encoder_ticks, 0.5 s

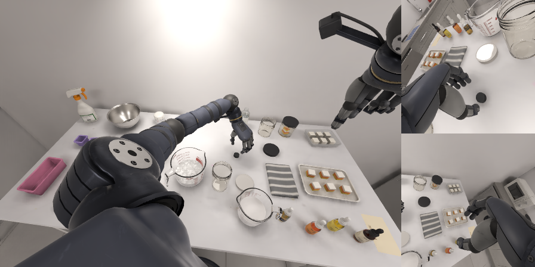R joints 116 6 -88 89 -101 90 -97, 518 84 1338, 0 0 -100, 100 0 0, 50, tips 15 14 125, 24 79 126, 6 79 125, -10 40 66, -21 39 59. L joints 42 40 -31 57 86 -89 -92, 551 343 957, -1 0 -100, 0 100 0, 50, tips 15 -14 125, 21 -79 125, 4 -79 125, -12 -80 122, -27 -82 110. Torso joints 858. Camera 99 64 1571, 43 54 -72, 79 -62 0
3363,2112,1042,3061,895,3075,947,50,15,14,125,24,79,126,6,79,125,-10,40,66,-21,39,59,2528,2498,1693,2693,3022,1035,1006,50,15,-14,125,21,-79,125,4,-79,125,-12,-80,122,-27,-82,110,858

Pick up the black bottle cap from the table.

3362,2112,1042,3061,895,3075,946,50,15,14,125,24,79,125,6,79,125,-10,40,67,-21,39,59,2524,2467,1686,2628,3008,1064,958,37,15,-25,124,21,-72,126,4,-75,125,-12,-75,122,-27,-78,110,858
